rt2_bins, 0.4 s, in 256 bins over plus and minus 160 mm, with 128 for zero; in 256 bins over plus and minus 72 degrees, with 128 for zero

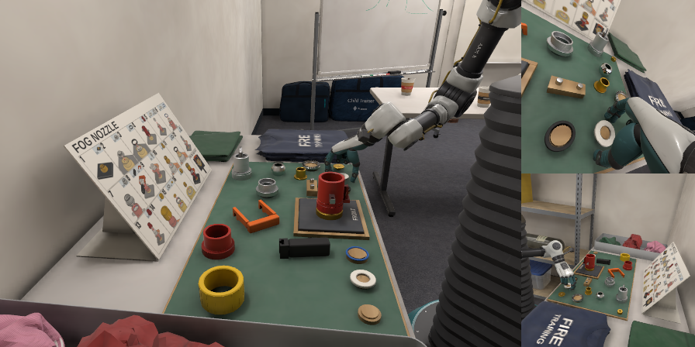R 290 -435 29, 0 -2 -100, 25 -97 2, 59, tips 15 10 125, 24 84 126, 6 84 125, -10 40 66, -21 39 60. Base. Camera 1085 192 490, -55 -72 -42, -79 62 -2

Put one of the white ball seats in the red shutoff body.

0 128 128 128 128 128 128 137 128 131 128 128 124 128 128 124 128 128 128 128 128 128 128 128 128 128
